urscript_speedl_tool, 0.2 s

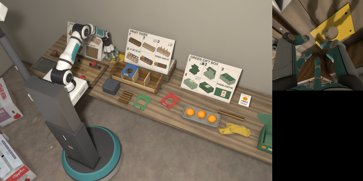R -332 1572 1663, 14 98 -10, 89 -17 -42, 65, tips 0 -49 146, 23 -7 146, 22 29 147, -21 29 147, -24 -8 146. Base. Camera 1653, -5 78 62, 100 7 0

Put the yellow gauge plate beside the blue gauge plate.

speedl(in_tool([0.003, 0.002, 0.003, 0.01, -0.03, 0.01]), a=5)
rq_move(151)
set_thumb([0.000, 0.000, 0.000])
set_index([0.000, 0.000, 0.000])
set_middle([0.000, 0.000, 0.000])
set_ring([0.000, 0.000, 0.000])
set_little([0.000, 0.000, 0.000])
set_base([0.000, 0.000, 0.00])
